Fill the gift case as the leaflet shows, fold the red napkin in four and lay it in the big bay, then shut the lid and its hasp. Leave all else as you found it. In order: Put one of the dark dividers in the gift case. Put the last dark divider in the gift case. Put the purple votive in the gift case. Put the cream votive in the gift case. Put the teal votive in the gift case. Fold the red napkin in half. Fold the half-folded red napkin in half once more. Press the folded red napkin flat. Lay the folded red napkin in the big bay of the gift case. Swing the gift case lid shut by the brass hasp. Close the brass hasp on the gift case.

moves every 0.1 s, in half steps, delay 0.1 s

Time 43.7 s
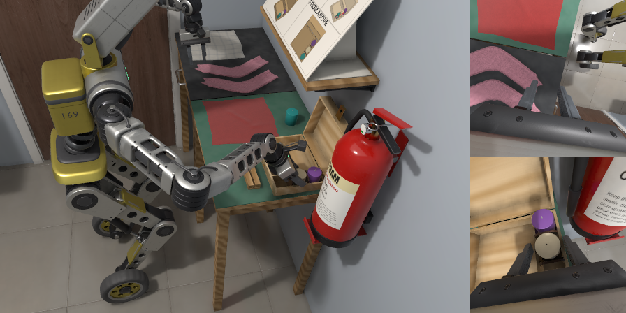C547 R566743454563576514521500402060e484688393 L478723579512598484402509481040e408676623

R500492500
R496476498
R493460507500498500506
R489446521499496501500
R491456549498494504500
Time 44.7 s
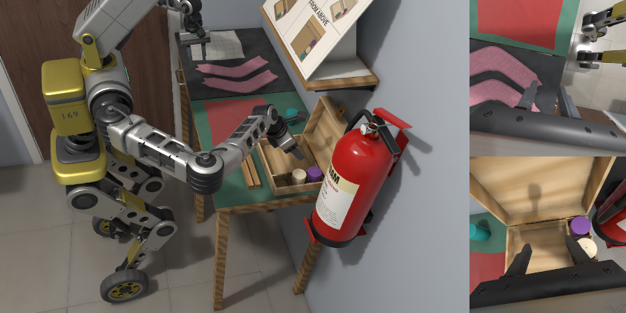C547 R564732482556580520534499406066e496683409 L478723579512598484402509481040e408677623

R499500608497486506500
R498500606498486507500
R500502605498486507503
R500502605497486506500
R500500602497486506500
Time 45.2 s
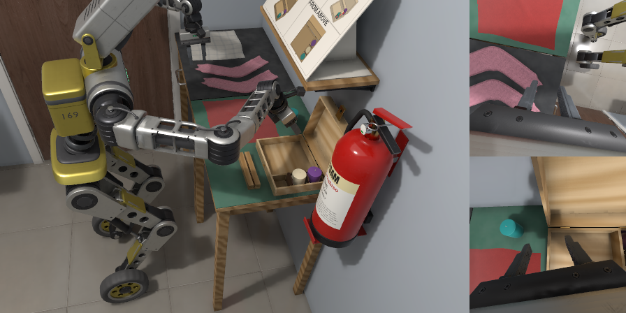C547 R564733511548585524546499411069e504683434 L478723579512598484402509481040e408676623

R500498593498488507500
R499500575498490504500
R500500550500492503500
R501500527
hold
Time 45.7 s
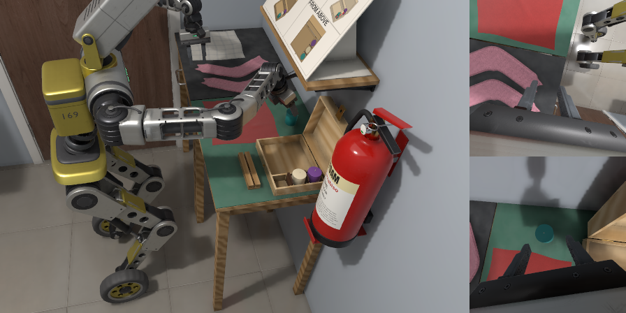C547 R563733529542587527554500416069e505684451 L478723579512598484402509481040e408676623

hold
hold
hold
R507512504
R514528509
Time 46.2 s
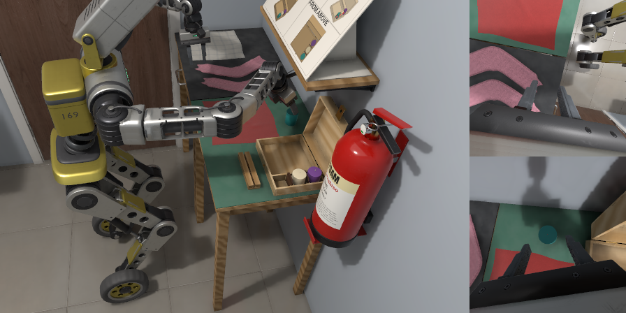C547 R564733529542587527554500416069e505684452 L478723579512598484402509481040e408676623

R519540512
R522542515499500499500
R519538512
R515528508
R508516503
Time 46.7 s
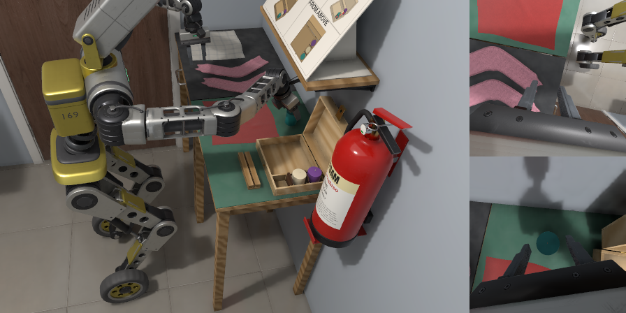C547 R569744533542587526554499416069e503690460 L478723579512598484402509481040e408676623

hold
hold
R500500500500500500460
R500500500500500500460
R500500500500500500460
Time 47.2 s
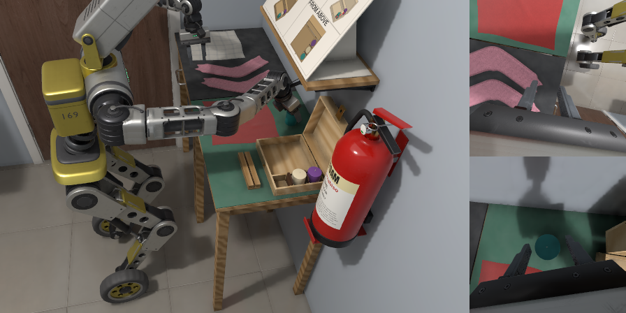C547 R569744533542587527554500416044e503690460 L478723579512598484402509481040e408676623

R500500500500500500490
R500500500500500500490
R500500500500500500490
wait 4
R499482499
R496462498
R493440496
R492430488
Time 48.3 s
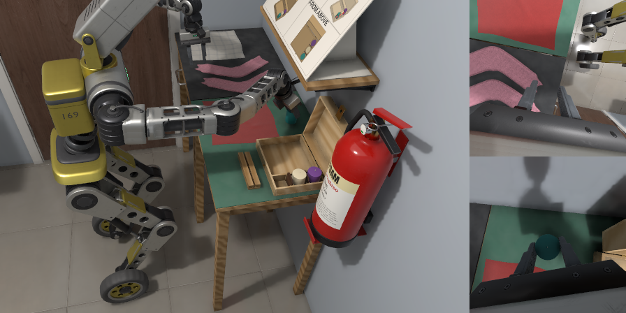C547 R569739533542587526554499416044e504686459 L478723579512598484402509481040e408676623

R490432466500504500500
R485444443500508500500
R483462417500510500500
R481478398501512501500
R481488389501514501500
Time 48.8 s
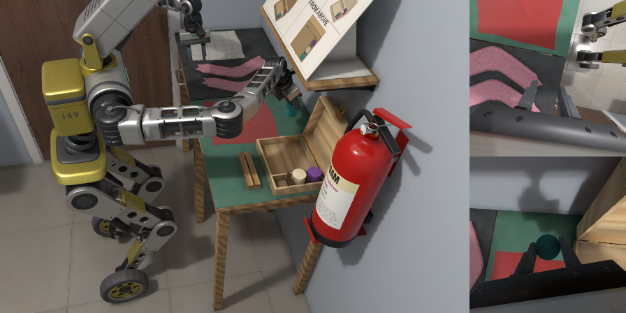C547 R564723515545586524547500412044e504679438 L478723579512598484402509481040e408676623

R479492390499514501500
R479494390499512501500
R479498390500512500500
R479504388500514500500
R478510389499514501500e457500417
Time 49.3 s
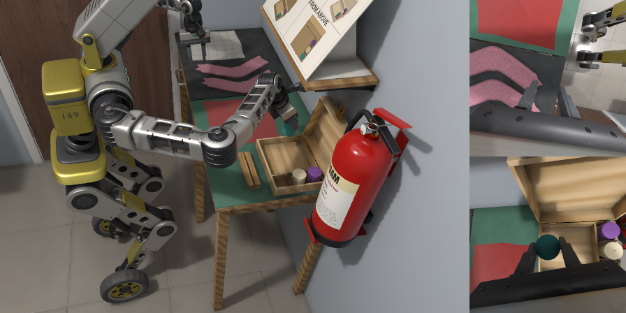C547 R559722487547586519537500407044e497679412 L478723579512598484402509481040e408676623

R479514390500514503500
R479516393501514501500
R482518399500512500500
R483516412499512501500
R488512435499508501500
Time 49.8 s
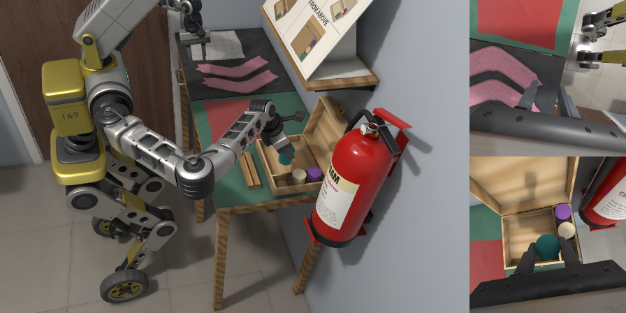C547 R554726456549586513524500403044e483682392 L478723579512598484402509481040e408677623

R491506459500506500500
R496502481
hold
hold
R501510499
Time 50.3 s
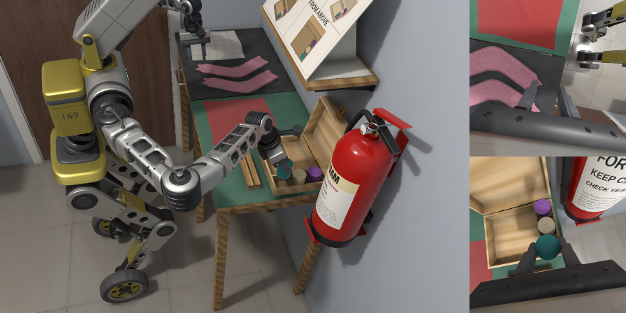C547 R553727451549586511522500402044e480683389 L478723579512598484402509481040e408677623

R501520499497500500500
R501528499
R501530501
R500530500
R499530501
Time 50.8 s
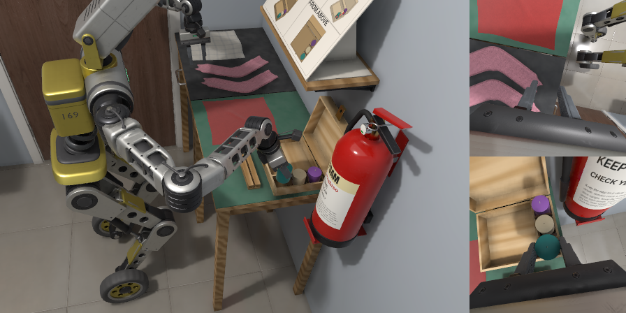C547 R553735451549587510521499402044e480684389 L478723579512598484402509481040e408677623

R499530501
R500530500
R500528500
R500524500
R499514501
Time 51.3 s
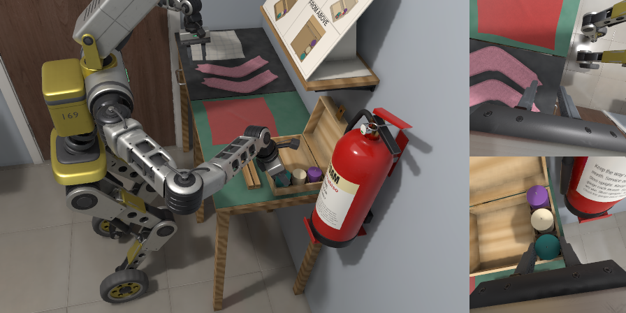C547 R553742451549587510522499402044e481686389 L478723579512598484402509481040e408677623

R500504500
hold
hold
R500502500501500501516 L512506492
R500500500501500501519 L527510482500500503500
R496486498 L549518470
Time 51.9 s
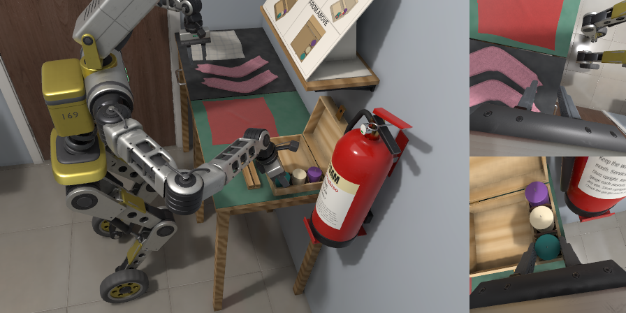C547 R553743451548587510522500402063e481687390 L480724577511598484402508481040e412676622

R492466500 L565524461500500503500
R484454512503510503500 L574530453498500504500
R476454528505522509500e517478515 L579532450498500504500e589496458
R472474549509536516500 L582532450498500504500e588500450
R471498563514546520495 L582530450500500503500
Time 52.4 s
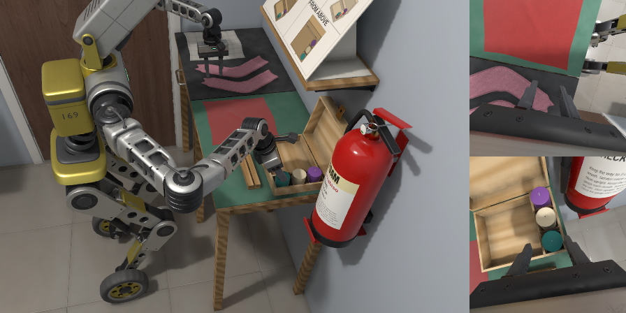C547 R548733455546589508510504401063e484683392 L498731566507598483402504481040e436676612

R472508570515550522500 L576530453500500503500
R471508568515552522492 L565526458500500503500
R471508566515552522500 L548516472
R471508566515550522497 L530510483500500500500
R471508566516550520500 L514504492
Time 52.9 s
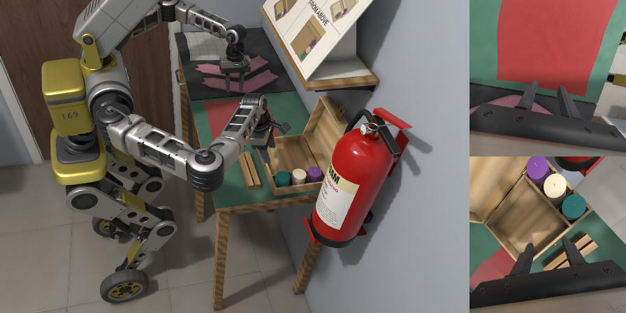C547 R539736475527596502456514411052e495682408 L516738556503598483402500481040e451680599

R472508567515552519496
R472506567515552522500
R472506567515550522497e521502552
R471506568515550522500e517500547
R471506571515550522497
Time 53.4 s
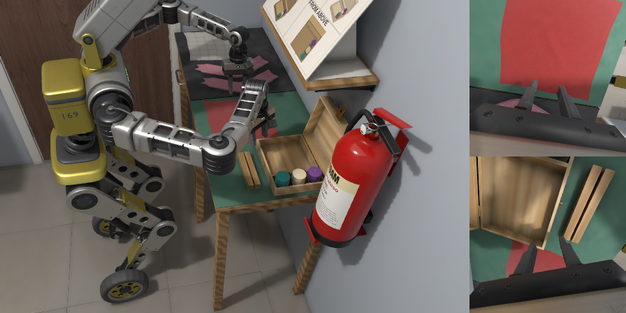C547 R532737492511599506420512441045e502683422 L517739555504598483402500482040e451680599

R472506573515550519500
R472506570515548519500
R479504553511538514500
R488502536507524510500
R492502518504510504500
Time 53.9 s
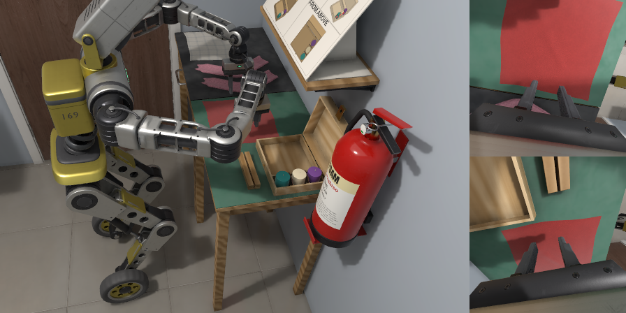C547 R525739509498599516402502479042e504686432 L517739555504598483402500482040e451680599

hold
R500500500500500500500
hold
R500502500 L500502500
R500512500 L500512500
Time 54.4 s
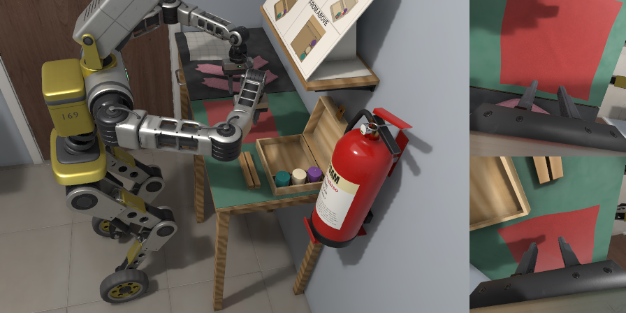C547 R525739511497599517402501482042e504686433 L517739555504598483402500482040e451680599

R499526499 L497526500
R499540499 L497540500499500501500
R499548499501500501500 L497548500
R500546500 L497548500
R500538500 L497540500
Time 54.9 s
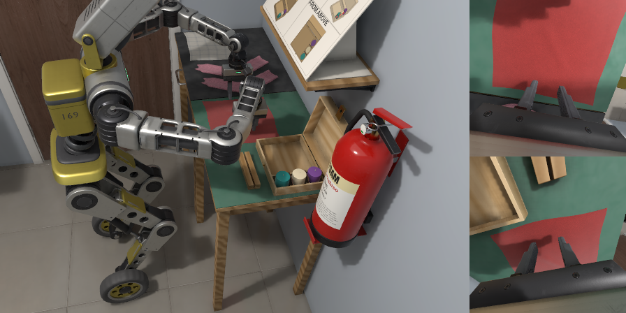C547 R525749510496598517402500482042e504691432 L516749555503598482402500482040e451685599

R500530500500498500500 L499530499
R500522500500498500489 L500522500500500500490
R500512500500500500500 L500512500
R500510500499502501490 L499510501501500501490
R500510500499500501490
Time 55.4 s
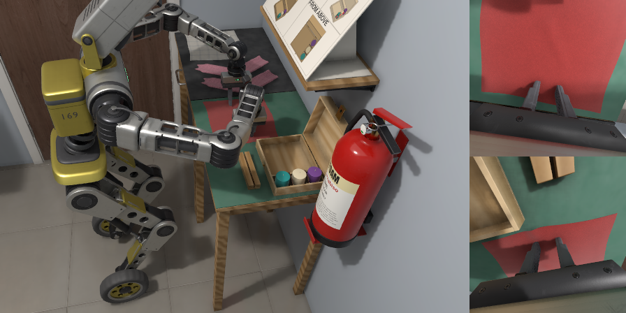C547 R524753510497598518402500481023e504693433 L516753555503598482402500482022e452687599

R500510500500500500490 L501510501501498501490
R500510500500500500490 L501510501500500500490
R501510499500500500493 L499510501499502501494
R501510499500500500494 L499510501500500503494
R501510499499500501495
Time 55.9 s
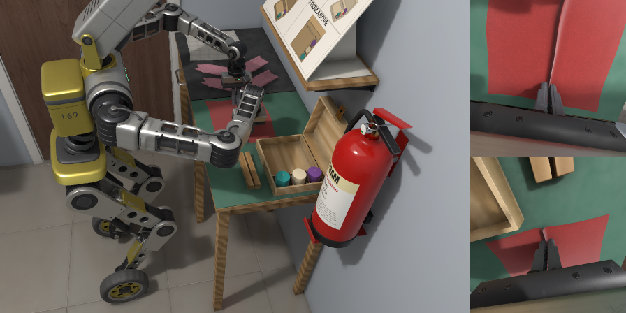C547 R524753511497598518402500481004e504693432 L516753555503598482402500482004e452687598

L499510501501498501495
hold
hold
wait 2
R501494499499500499500 L499494501500500500500
R501476499 L499476501
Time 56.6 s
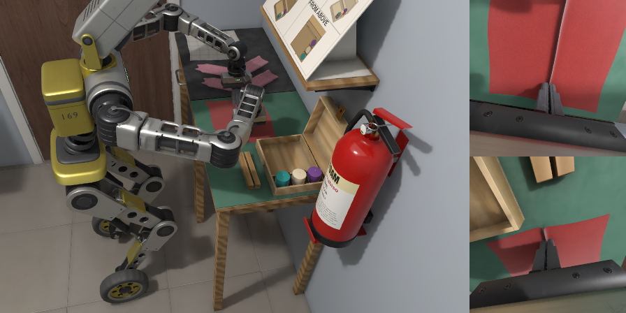C547 R524753511497598518402500481002e504693433 L516753555503598483402500481002e451687599

R500452500500500497500 L501452501500500497500
R500436500502500496500 L503436500502500496500
R503430500500500494500 L503430500502500493500e490456507
R503430500500498492500 L503430500502500493500e490460507
R503428500502498487500 L501428501503498489500e487466509
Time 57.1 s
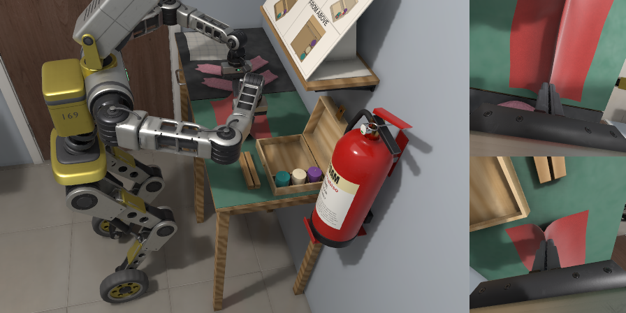C547 R525736511502598518402505480002e504685431 L516736555508598484402505481002e449678600

R507426502502498484500 L501426501503496486500e481464512
R513432502503496483500 L507432502503496480500e483468511
R521444505503496480500 L517444503503498480500e489474505
R531474507503498480500 L528474507503500480500
R535506508505500482500 L532508508505500482500
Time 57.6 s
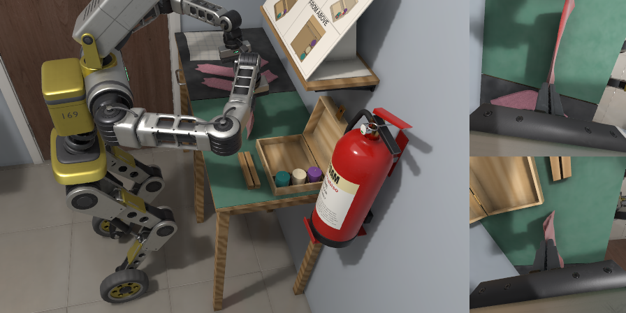C547 R529721511516596521405521478002e503678430 L519721556524596487404521479002e446671603

R517532503503500489500 L514534503503500489500
R489544497 L489542497
R466542493 L469540493
R456536492 L456536492
R454534489500500497500 L452534490
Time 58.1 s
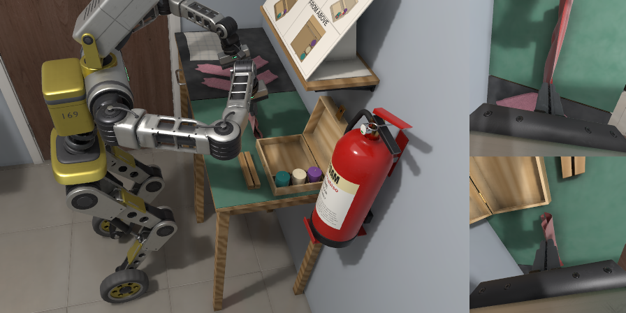C547 R527730511522595523406527479002e503682427 L517730555530595489406528479002e443675606

R454536489 L455534490500500497500
R455536490500500497500 L456536492502500496500
R456536492502500496500 L456538492502500496500
R458538490500500494500 L456538492500500494500
R458538490500500494500 L458538490500500494500e481510515
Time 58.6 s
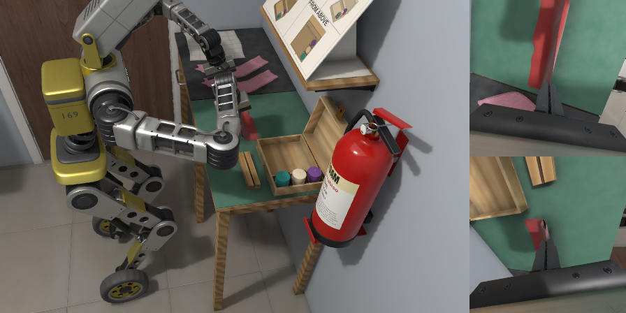C547 R515739508526594524407531479002e502687423 L505739553533594490407531480002e437679611

R459536492502500496500 L459536492502500496500e486510511
R462532492 L462532492e490510507
R465530492e499512499 L465530492501500499500
R469528493499500499500e501506499 L469526493
R473524495 L473524495
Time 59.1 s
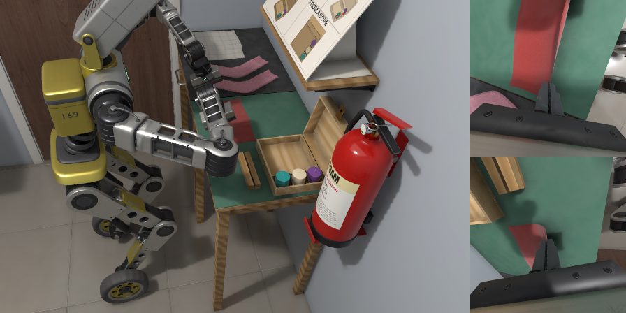C547 R504748506528593524408534479002e501690422 L494748550537593490408534480002e434682613

R479518495 L479520495
R487510495500500500500 L489508497
L497502500
hold
hold
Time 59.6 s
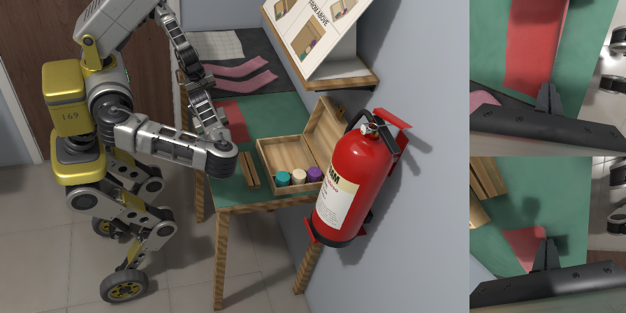C547 R500752505529593524408534479002e501692422 L491752549536593490408534480002e433683614

R500500500500500500510 L500500500500500500510
hold
hold
hold
R494498500 L493498498
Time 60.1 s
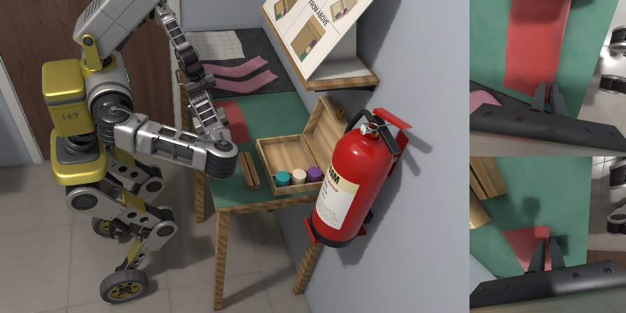C547 R501752505529593524408534479012e501692422 L491752549536593490408534480012e433683614

R483496497 L482498498
R476488495501502501503 L476492498500498500503
R476478495500502503500 L476482495499498501500
R483466497496496504506 L486468494497496506505
R492458497493486507500 L499456493497492511500
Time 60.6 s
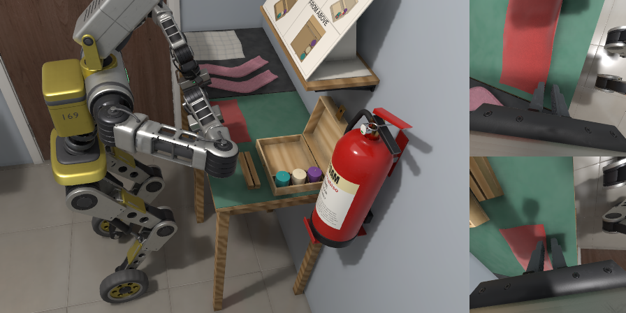C547 R495747504527593523408532479021e502690422 L486747548535593490408532478020e431682615

R502462496486472502504 L524458488495476515500e533468477
R509480495478452491500 L554474479492452515500
R511494495474440484503 L574486474493436512500
R511496495472436482500 L579492473493432512500
R513494493471434484504 L579490467491430511500
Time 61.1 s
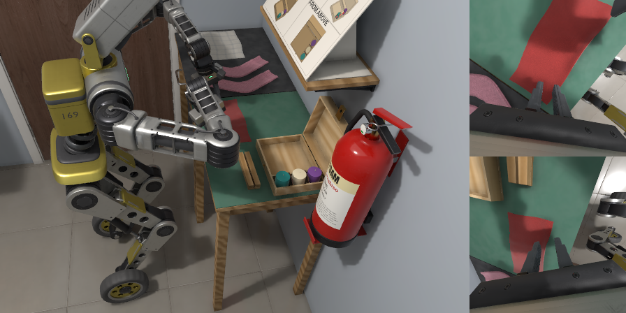C547 R498741502527595515435529430032e502683425 L503740542524597498429516432020e446677604

R513496496472434485500 L575492460491430511500
R514496495474434484503 L568494450491432511506
R514496495472434482500e500474514 L560498435491432511500
R513494496472436482504 L549500421494432511507
R514494498474436484500 L537502411495436510500
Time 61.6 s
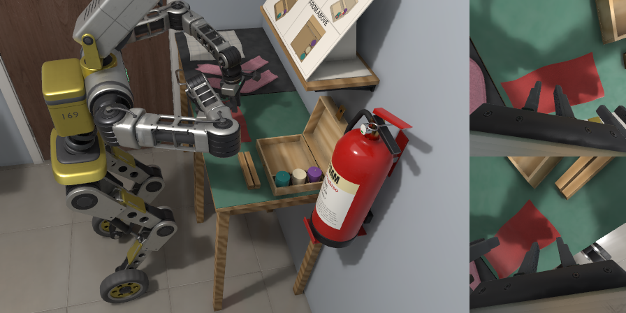C547 R501740502534593509488514402039e503676428 L518739527513599502478505403033e463679580

R513496496478444485500 L527502409494444508505
R509496497483460488500 L521504414493450507500
R504498499490476493500 L518504431494462505500
R503498500494490497500 L513502455497474503500
L506500475499486501500
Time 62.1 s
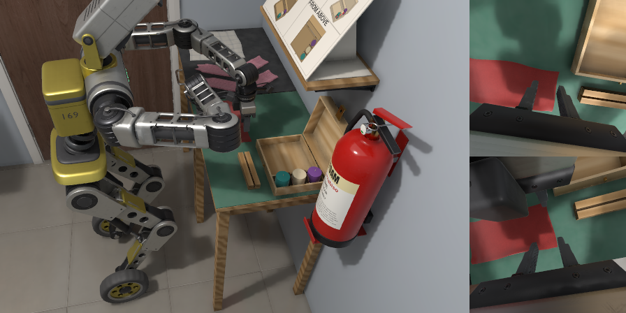C547 R503739501540591509521500402039e502674429 L524740506505600502521501402038e469681556

R500500500500500500500
L501500499500500500503
hold
hold
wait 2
R503512500503498500500 L499512501
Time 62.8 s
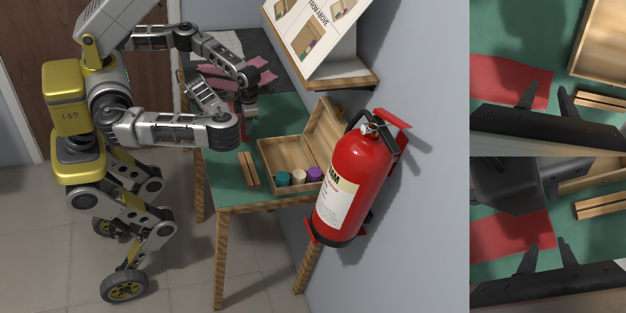C547 R503739501540591509522500402039e502674429 L524740506505600502522500402041e469682555

R507526499504498502500 L500524503501498499500
R506534497504498502500 L501536501503498500500
R506534497503496500500 L500542500504498502500
R504534499503496500500 L500542503
R504534499503498500500 L500536503501500499500
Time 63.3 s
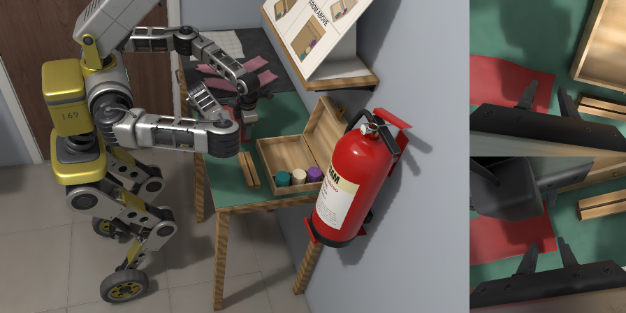C547 R505748500539591513524503403039e502680426 L524750506504600504524503403041e470686553

R501528499 L500528500
R500522500500500500493 L499522499500500500491
R498514504 L500512503
R498506507501500501492 L498508510501500501489
R498502510 L498508510503500500500
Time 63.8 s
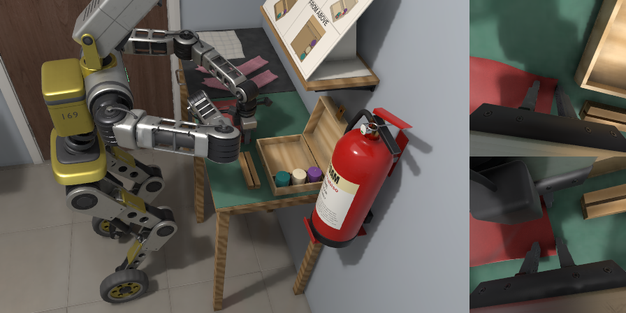C547 R505753501539591514525504403024e503683427 L524753507505600504523503403025e469688553

R498502510500500500490 L498508510503500500490
R498502510500500500490 L497508514504500502500
R498504510500500500494 L497508514504500502493
R497504511 L498508516507500502500
R497504511499500501495 L499508517508498503500
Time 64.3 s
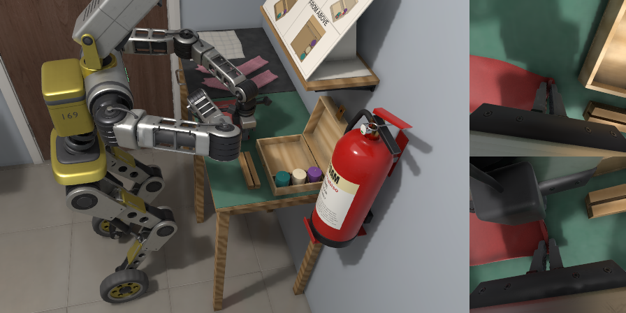C547 R504753503539591514524504403007e503683429 L523753508504600507523506403008e470688554

R497504511 L501508516508498503500
L500508514510500502500
hold
R498504504
hold
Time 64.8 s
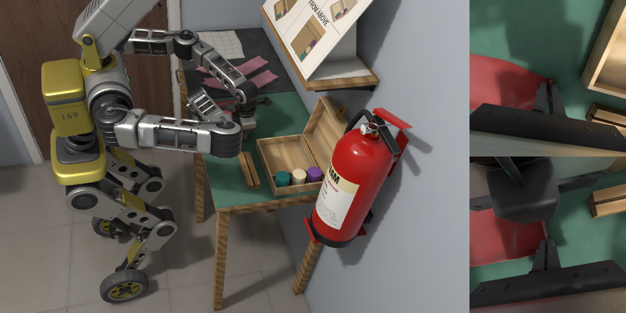C547 R504753504539591513524504403002e504683431 L523753509503599511523510403007e470688552

hold
R497494506 L499498517500500500500
R495482510499500501500 L499484520496500498500
R497466514496500498500e502472517 L498466516490500498495
R497460514496502498500 L497458511487500498500
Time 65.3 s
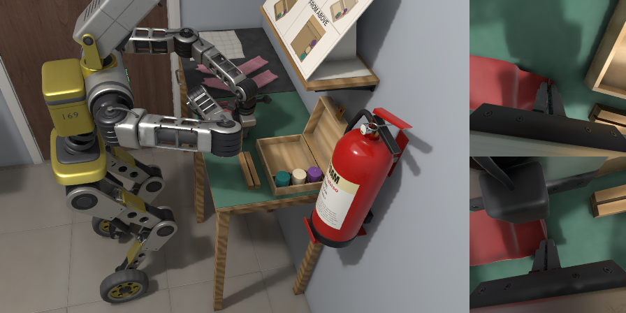C547 R503750506539591512524503403002e504680433 L523751512504600509523507403005e469685558

R498466510496502498500 L498462510490500498500
R498476504 L498474504493500498500
R500488503497500500500 L499486501
L500496503
R499500501
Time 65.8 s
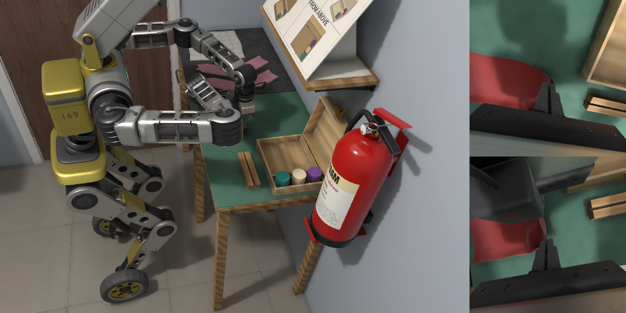C547 R503743508540591509523500403002e504676436 L522744513506600502523500403002e468682563

hold
R499498501 L499500501
R498490510 L498492510499500501500
R496480523 L495480521
R492470535 L490468534
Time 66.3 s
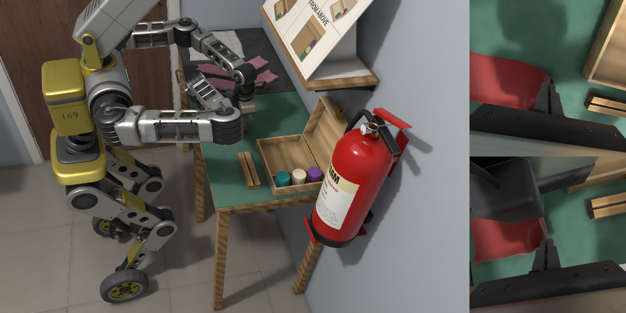C547 R503741509540591509524500403002e504675439 L522742515505600501523500403002e468681566

R490462545501502499500 L489464544
R487466553 L488466552e484472545
R485474558 L487474556
R485486560 L485486558
R487498562 L485498560
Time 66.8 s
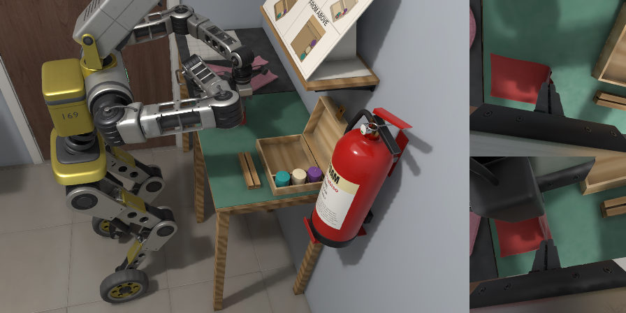C547 R499733525540591509523500403002e503671453 L518734530505600501523500403002e463676579

R487510562 L485512560
R485520560 L485522558
R487528553 L487530553
R487534548 L489534549
R489538544 L490538542
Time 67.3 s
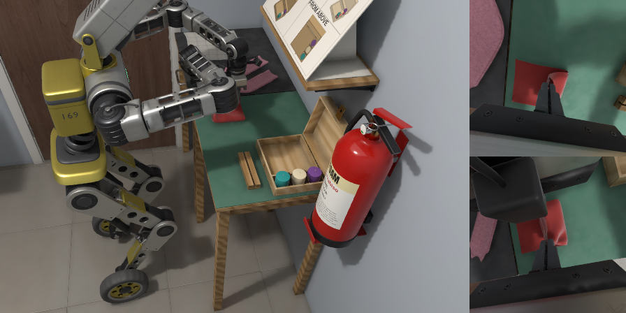C547 R495739540540591509522500403002e500675470 L514740545505600501523500403002e457679591

R490540539 L492540538500502500500
R493538534 L492538532
R492536529 L493534528
R494528525 L495528521
R497522517 L495522515
